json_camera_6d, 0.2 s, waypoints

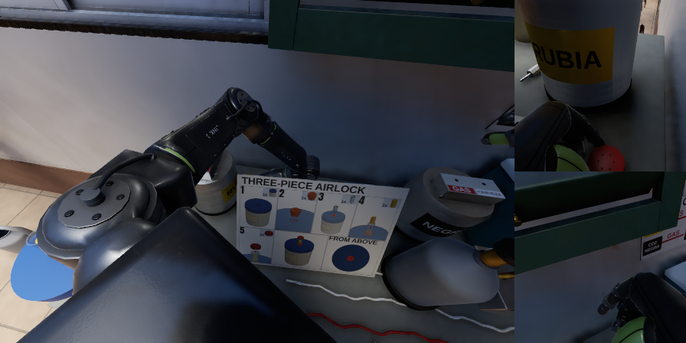R 333 -59 249, -42 3 91, 79 -49 38, 34, tips 15 13 124, 15 80 125, 7 44 74, -10 40 66, -21 39 60. L 20 30 754, -22 9 97, 91 -34 24, 23, tips 15 -19 124, 15 -71 125, 6 -43 69, -9 -40 60, -21 -39 54. Base. Head 40 52. Camera 645, 0 -62 -79
{"right": {"position": [0.333, -0.059, 0.249], "rotation": [-0.453, -0.872, -0.184, 0.787, -0.488, 0.377], "gripper": 0.034, "thumb": [0.015, 0.013, 0.124], "index": [0.015, 0.080, 0.125], "middle": [0.007, 0.044, 0.074], "ring": [-0.010, 0.040, 0.066], "little": [-0.021, 0.039, 0.060]}, "left": {"position": [0.020, 0.030, 0.754], "rotation": [-0.354, -0.935, 0.010, 0.908, -0.341, 0.243], "gripper": 0.023, "thumb": [0.015, -0.019, 0.124], "index": [0.015, -0.071, 0.125], "middle": [0.006, -0.043, 0.069], "ring": [-0.009, -0.040, 0.060], "little": [-0.021, -0.039, 0.054]}, "base": [0.000, 0.000, 0.000], "head": [0.697, 0.906]}

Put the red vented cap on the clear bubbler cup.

{"right": {"position": [0.332, -0.060, 0.249], "rotation": [-0.453, -0.872, -0.184, 0.787, -0.488, 0.376], "gripper": 0.033, "thumb": [0.015, 0.013, 0.124], "index": [0.015, 0.080, 0.125], "middle": [0.007, 0.043, 0.073], "ring": [-0.010, 0.040, 0.065], "little": [-0.021, 0.039, 0.060]}, "left": {"position": [0.024, 0.013, 0.730], "rotation": [-0.449, -0.893, -0.016, 0.874, -0.443, 0.199], "gripper": 0.008, "thumb": [0.016, -0.033, 0.122], "index": [0.016, -0.060, 0.123], "middle": [0.006, -0.043, 0.067], "ring": [-0.010, -0.040, 0.058], "little": [-0.021, -0.040, 0.053]}, "base": [0.000, 0.000, 0.000], "head": [0.695, 0.905]}
